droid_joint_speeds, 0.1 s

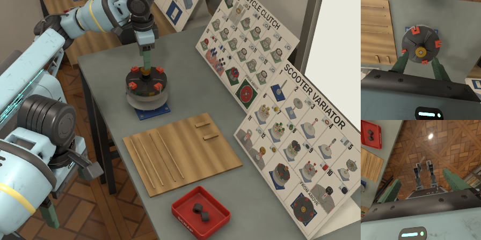R joints 158 15 -81 93 -50 104 -94, 365 -20 1204, 0 0 -100, 0 -100 0, 110. L joints -55 66 110 104 94 -115 -154, 233 641 1030, 0 0 -100, -57 82 0, 60. Torso joints 376. Base. Camera 750 -457 1946, -24 67 -70, 94 34 0

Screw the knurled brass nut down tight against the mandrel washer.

[0.01, -0.01, 0.01, -0.03, 0.00, 0.01, 0.00, 0.00, -0.61, -0.02, 0.57, -0.13, 0.21, 0.04, -0.03, 0.46, -0.006, 0.000, 0.000, 0.00]
